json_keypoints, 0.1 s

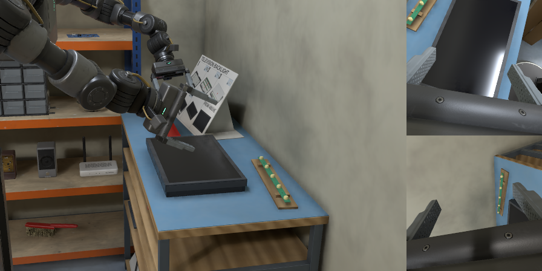R 486 -460 1149, 88 18 -44, -43 -9 -90, 110. L 526 197 1055, 20 -68 -71, -98 -19 -10, 110. Camera 263 -1584 1519, 19 93 -33, 98 -19 3
{"right": {"points": [380.3, -481.1, 1201.1, 514.0, -454.2, 1207.0, 458.2, -465.4, 1090.1]}, "left": {"points": [501.6, 278.5, 1140.2, 462.3, 184.8, 1049.1, 589.3, 209.5, 1061.5]}}

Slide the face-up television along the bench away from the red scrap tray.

{"right": {"points": [380.1, -481.1, 1201.2, 513.7, -454.2, 1207.2, 458.0, -465.3, 1090.3]}, "left": {"points": [508.9, 293.5, 1159.3, 460.1, 210.0, 1063.1, 588.8, 224.9, 1072.6]}}
